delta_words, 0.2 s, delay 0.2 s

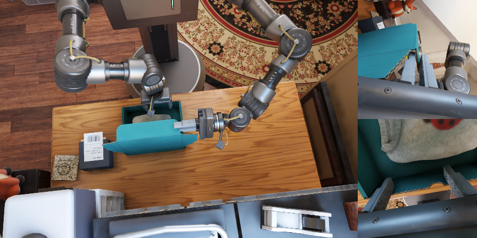R -116 1105 389, 1 100 -8, -99 0 -11, 90. L -29 909 246, -99 -1 -11, -4 -91 41, 9. Base. Camera 1160, -3 96 29, 100 3 0

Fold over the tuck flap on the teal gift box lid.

R right 0 tipaway 0 close 1 L up 1 away 1 tipaway 2 open 11 B500500500
